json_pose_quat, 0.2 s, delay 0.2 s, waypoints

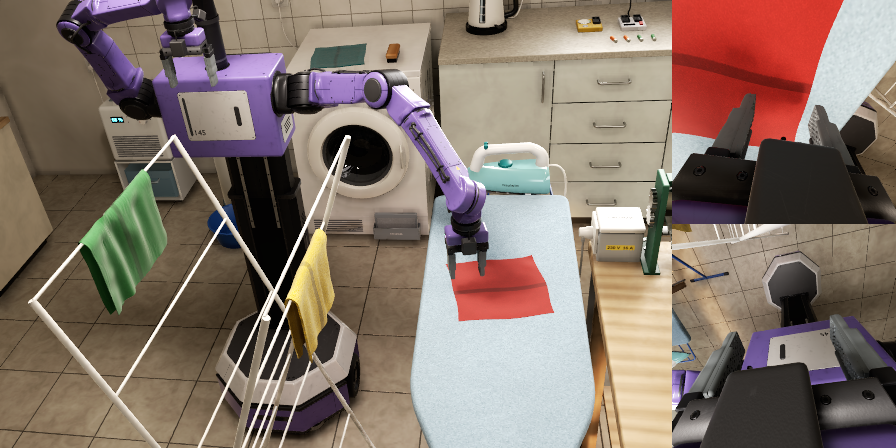R 284 31 1384, 0 0 -100, 0 -100 0, 94. L 437 681 936, 2 0 -100, 21 -98 1, 59. Camera 1803 747 2028, -80 -22 -56, -18 98 -12
{"right": {"position": [0.284, 0.031, 1.384], "rotation": [0.001, -1.000, 0.000, -0.001], "gripper": 0.094}, "left": {"position": [0.437, 0.681, 0.936], "rotation": [0.003, 0.994, 0.105, 0.012], "gripper": 0.059}}

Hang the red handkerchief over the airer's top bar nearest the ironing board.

{"right": {"position": [0.283, 0.030, 1.384]}, "left": {"position": [0.439, 0.683, 0.886], "rotation": [0.000, 0.995, 0.103, 0.007]}}
